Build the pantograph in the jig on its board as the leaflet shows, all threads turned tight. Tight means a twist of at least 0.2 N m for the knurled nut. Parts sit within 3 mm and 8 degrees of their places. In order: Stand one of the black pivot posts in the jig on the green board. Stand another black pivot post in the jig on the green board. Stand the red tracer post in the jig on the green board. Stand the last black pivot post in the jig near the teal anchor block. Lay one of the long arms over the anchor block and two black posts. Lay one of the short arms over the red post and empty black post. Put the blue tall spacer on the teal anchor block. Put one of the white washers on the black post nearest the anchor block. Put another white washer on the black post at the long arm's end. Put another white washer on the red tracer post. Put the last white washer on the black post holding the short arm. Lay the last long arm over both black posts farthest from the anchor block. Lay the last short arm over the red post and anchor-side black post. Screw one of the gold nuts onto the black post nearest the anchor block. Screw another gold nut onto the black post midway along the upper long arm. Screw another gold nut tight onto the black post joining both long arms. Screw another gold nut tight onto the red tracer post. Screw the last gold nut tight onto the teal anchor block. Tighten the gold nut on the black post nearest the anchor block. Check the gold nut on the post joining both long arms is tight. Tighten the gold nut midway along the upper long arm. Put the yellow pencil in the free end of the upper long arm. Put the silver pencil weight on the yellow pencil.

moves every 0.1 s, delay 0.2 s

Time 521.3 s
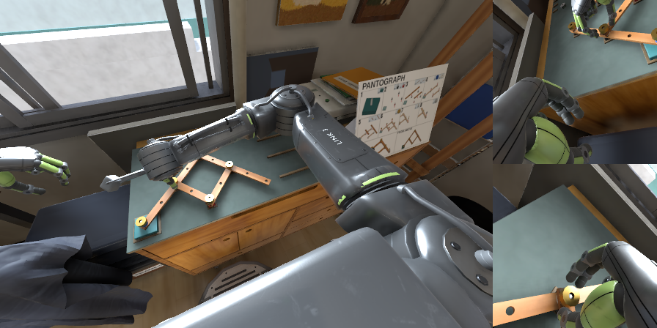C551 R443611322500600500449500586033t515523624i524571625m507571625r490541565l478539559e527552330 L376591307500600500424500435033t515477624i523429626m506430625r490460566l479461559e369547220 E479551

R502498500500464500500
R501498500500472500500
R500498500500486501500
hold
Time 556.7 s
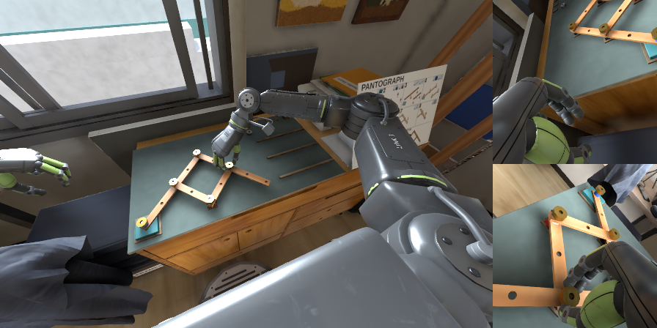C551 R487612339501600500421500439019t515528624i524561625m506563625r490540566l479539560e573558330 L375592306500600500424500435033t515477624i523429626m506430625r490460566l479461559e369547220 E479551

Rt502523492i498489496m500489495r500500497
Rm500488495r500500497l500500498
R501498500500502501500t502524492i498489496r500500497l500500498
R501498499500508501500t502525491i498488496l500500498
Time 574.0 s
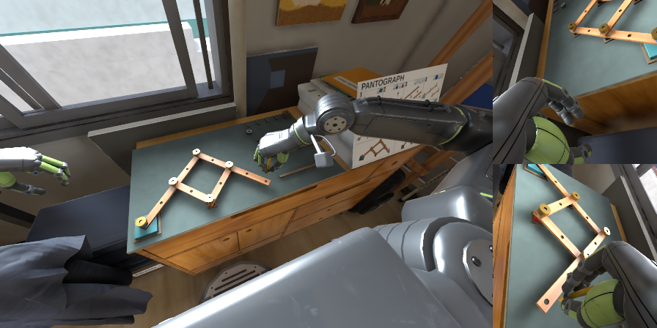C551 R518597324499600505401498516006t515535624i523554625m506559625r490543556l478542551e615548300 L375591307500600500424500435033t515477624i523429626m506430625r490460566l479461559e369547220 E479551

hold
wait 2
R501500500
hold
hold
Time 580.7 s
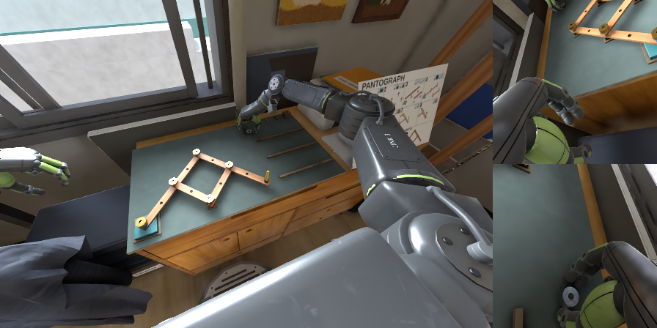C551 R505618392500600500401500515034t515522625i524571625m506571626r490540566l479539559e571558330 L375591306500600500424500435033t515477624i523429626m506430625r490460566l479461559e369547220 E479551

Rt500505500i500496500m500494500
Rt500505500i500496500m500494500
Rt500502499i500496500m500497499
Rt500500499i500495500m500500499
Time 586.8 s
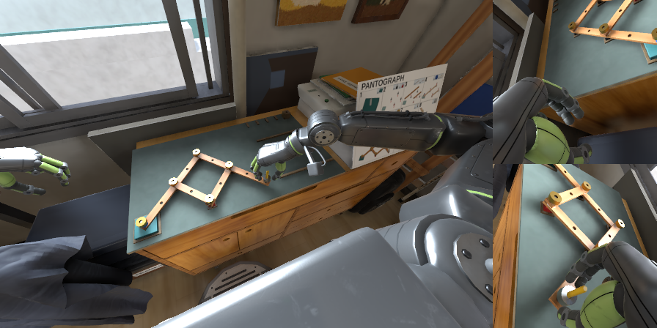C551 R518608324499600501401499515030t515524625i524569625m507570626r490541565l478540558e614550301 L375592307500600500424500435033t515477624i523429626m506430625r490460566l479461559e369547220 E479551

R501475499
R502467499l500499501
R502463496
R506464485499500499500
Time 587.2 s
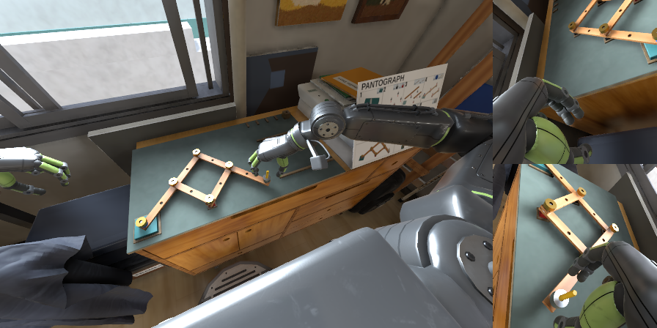C551 R518601324499600501401499515057t515511625i524583625m507583626r490541566l479540559e615549301 L375592307500600500424500435033t515477624i523429626m506430625r490460566l479461559e369547220 E479551

R511468473
R511477472
R509485479499500499500
R505493489
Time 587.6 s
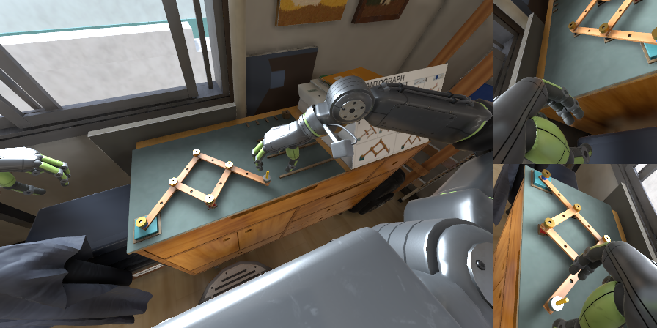C551 R521587317499600500401499515060t515509625i524584625m507584626r490541566l479539560e617547297 L375592307500600500424500435033t515477624i523429626m506430625r490460566l479461559e369547220 E479551

hold
hold
hold
hold
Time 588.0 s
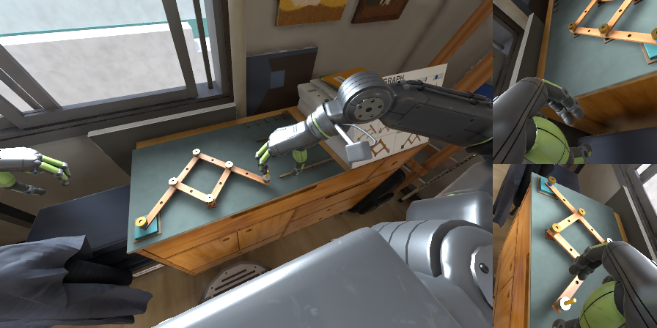C551 R522584313500600499401500515060t515509625i524584625m507584626r490541566l479539560e619547294 L375592307500600500424500435033t515477624i523429626m506430625r490460566l479461559e369547220 E479551

hold
hold
hold
hold
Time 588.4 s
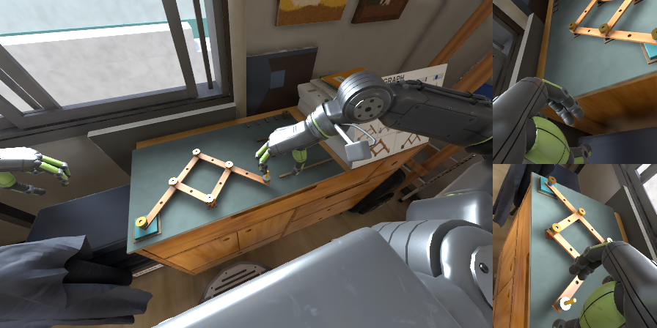C551 R522584313500600499401501515060t515509625i524584625m507584626r490541566l479539560e619547294 L375591307500600500424500435033t515477624i523429626m506430625r490460566l479461559e369547220 E479551

hold
hold
hold
hold
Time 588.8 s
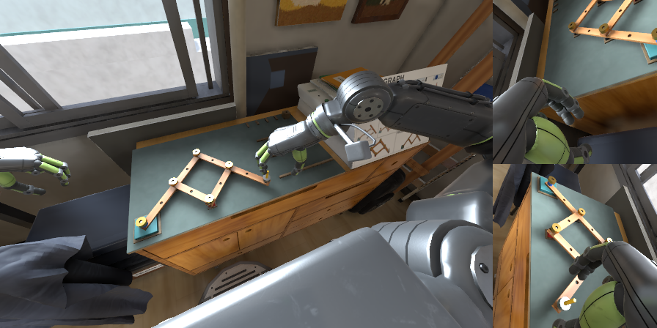C551 R522584313500600499401501515060t515509625i524584625m507584626r490541566l479539560e619547294 L375592307500600500424500435033t515477624i523429626m506430625r490460566l479461559e369547220 E479551

done
